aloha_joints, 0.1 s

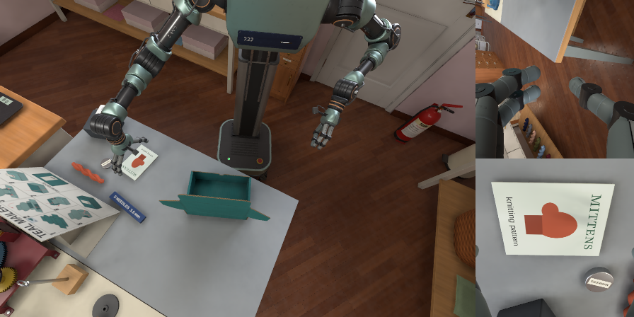R joints 14 42 75 41 -93 16, 466 -527 58, 0 0 -100, 90 -44 0, 126, tips 0 -88 137, 12 87 138, -12 88 137. L joints -41 55 140 18 -34 41, 396 239 167, 72 -34 -60, -64 0 -77, 30, tips 0 24 146, 12 -23 147, -12 -23 147. Torso joints 771. Base. Camera 858 -109 914, -44 4 -90, -5 100 7
[-0.722, 0.963, 2.438, 0.321, -0.585, 0.715, 0.24, 0.000, 0.024, 0.146, 0.012, -0.023, 0.147, -0.012, -0.023, 0.147, 0.248, 0.739, 1.316, 0.713, -1.631, 0.285, 1.00, 0.000, -0.088, 0.137, 0.012, 0.087, 0.138, -0.012, 0.088, 0.137, 0.771, 0.000, 0.000, 0.000]

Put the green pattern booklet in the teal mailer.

[-0.721, 0.962, 2.438, 0.322, -0.586, 0.713, 0.24, 0.000, 0.024, 0.146, 0.012, -0.023, 0.147, -0.012, -0.023, 0.147, 0.241, 0.687, 1.259, 0.659, -1.565, 0.321, 1.00, 0.000, -0.090, 0.135, 0.012, 0.089, 0.137, -0.012, 0.089, 0.136, 0.771, 0.000, 0.000, 0.000]
